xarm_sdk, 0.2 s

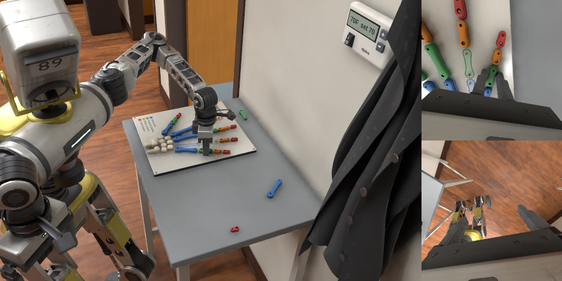R 264 -305 295, 0 0 -100, 0 -100 0, 110. L 280 390 26, 1 0 -100, 33 -94 0, 23. Base. Camera 668 -577 910, -28 73 -63, 93 37 1
right.set_servo_cartesian([264.5, -304.9, 294.6, -180.0, 0.0, -0.1])
right.set_gripper_position(850)
left.set_servo_cartesian([280.1, 390.3, 25.6, 179.9, -0.7, 19.6])
left.set_gripper_position(175)
base.move(0.0, 0.0, 0.0)

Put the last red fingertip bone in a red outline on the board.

right.set_servo_cartesian([264.2, -304.8, 294.7, -180.0, 0.0, -0.1])
left.set_servo_cartesian([280.5, 389.4, 44.6, 179.9, -0.7, 19.5])
